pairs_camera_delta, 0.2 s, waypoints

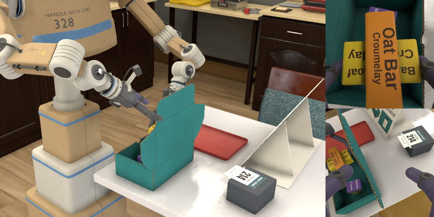R -33 2 1170, 64 36 68, 46 53 -71, 71, tips 0 -44 146, 0 43 146. L 6 79 1480, -30 94 -13, -87 -22 44, 89, tips 0 55 146, 0 -51 147. Base. Camera 816, 2 -91 -42

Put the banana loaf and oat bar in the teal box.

R: position x=+39 y=-10 z=-1 rotation rx=+2.9 ry=-0.1 rz=+0.3 grip=+1 index index_x=+0 index_y=+1 index_z=+0 | L: position x=-1 y=+25 z=+7 rotation rx=+0.0 ry=+1.4 rz=+0.7 grip=-14 thumb thumb_x=+0 thumb_y=-13 thumb_z=+0 index index_x=+0 index_y=+21 index_z=-1 | base forward=+0 left=+0 turn_left=+0.0
